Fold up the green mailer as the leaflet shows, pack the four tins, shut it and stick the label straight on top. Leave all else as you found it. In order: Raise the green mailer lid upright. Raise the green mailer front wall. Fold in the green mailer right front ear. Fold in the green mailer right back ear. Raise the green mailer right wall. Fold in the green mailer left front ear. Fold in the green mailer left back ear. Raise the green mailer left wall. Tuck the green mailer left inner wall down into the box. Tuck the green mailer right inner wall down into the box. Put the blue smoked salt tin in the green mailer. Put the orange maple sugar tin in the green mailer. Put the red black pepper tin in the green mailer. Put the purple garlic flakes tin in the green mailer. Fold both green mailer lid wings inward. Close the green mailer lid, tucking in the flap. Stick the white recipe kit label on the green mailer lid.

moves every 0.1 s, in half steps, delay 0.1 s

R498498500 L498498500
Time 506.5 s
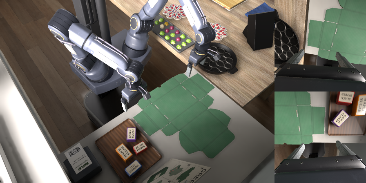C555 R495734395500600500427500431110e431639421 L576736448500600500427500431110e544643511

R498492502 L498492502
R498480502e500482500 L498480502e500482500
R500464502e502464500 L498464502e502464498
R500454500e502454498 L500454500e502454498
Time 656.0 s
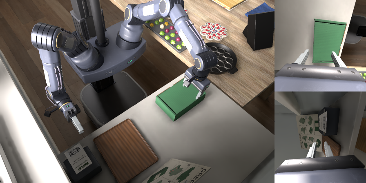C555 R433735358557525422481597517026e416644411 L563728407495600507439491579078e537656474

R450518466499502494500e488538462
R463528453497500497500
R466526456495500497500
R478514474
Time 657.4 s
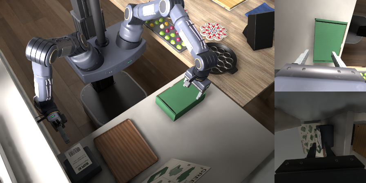C555 R421740348557521420487598517026e410653402 L564728407495600507439491579078e537656474

R510504488491500494500
R519510475483500487500
R524512470483500485500
R521506475485500489500
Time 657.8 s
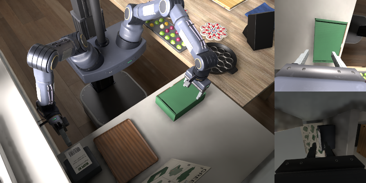C555 R424742345558512419493599509026e410658398 L564728407495600507439491579078e537656474

R520502477486500491500
R518500480488500492500
R512500487493500495500
hold
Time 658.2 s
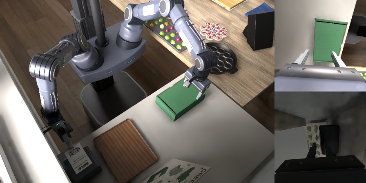C555 R428743339558500419500600500026e411666393 L564728407495600507439491579078e537656474

hold
hold
R500498502500500500474
hold
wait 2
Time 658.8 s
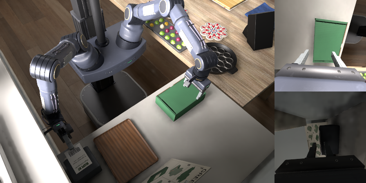C555 R428743339558500419500600500019e411667393 L564728407495600507439491579078e537656474

hold
hold
hold
hold
R499478504e508480510 L500498502500500500460
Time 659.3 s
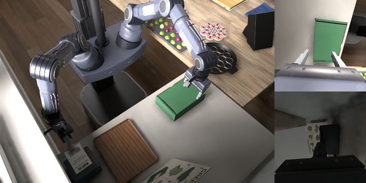C555 R428743339558500419500600500000e410667393 L564728407495600507439491579078e537656474

R501454506503500503500 L500498502500500500460
R514434519505500505500 L499498504500500500460
R531428532507500505500 L499498504
R557454547505500503500 L500500502500500500460
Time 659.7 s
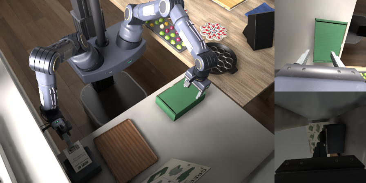C555 R430733341558504419498600503000e412653402 L564728407495600507439491579058e537656474

R580482557502500502500e533466528 L500500502500500500460
R593498562502500502500e542482516 L500500502500500500469
R595498563e545488511
R593498564e546494506
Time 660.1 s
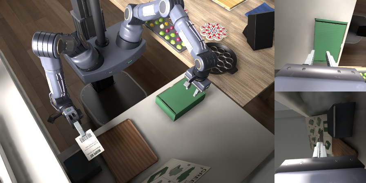C555 R446729353558507419496600505000e419647407 L564728407495600508439491579032e537656474

R593500564e550496504
R591500560500498502500e555500507
R593500564e563502509
R591498562e564504513
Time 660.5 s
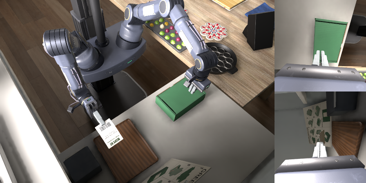C555 R466729366558507419495600506000e431647409 L564728407495600508439491579004e537656474

R591500562502500500500e567506516
R591500560e570506520
R591498562
R591498562500500502500
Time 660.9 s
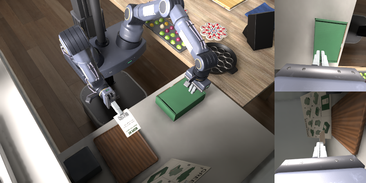C555 R485730379558508419495600507000e446649413 L564728407495600508439491579004e537656474

R591500562
R591500562
R593500562502500500500
R589500561
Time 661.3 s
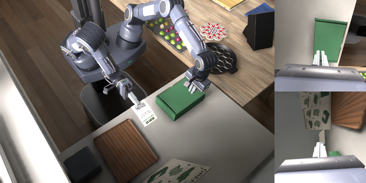C555 R505730392558509419494600507000e459651420 L564728407495600508439491579004e537656474

R589500561
R589500561500500502500
R588500559
R582502558502500502500
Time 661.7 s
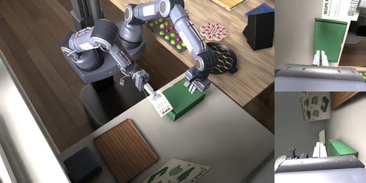C555 R525730405557510419494599508000e470654428 L564728407495600508439491579004e537656474

R578506557504498501500
R576512557505498503500
R566514551
R537508531502500502500
